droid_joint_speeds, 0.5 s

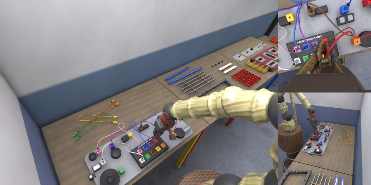R joints -14 -15 34 122 -5 29 17, 416 83 950, 18 0 -98, 1 -100 0, 12. Torso joints 176. Base. Camera 31 411 1755, 64 -31 -70, -38 -92 6

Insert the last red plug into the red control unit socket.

[0.01, 0.04, 0.00, -0.04, 0.00, -0.01, -0.01, 0.95, 0.000, 0.000, 0.000, 0.000]
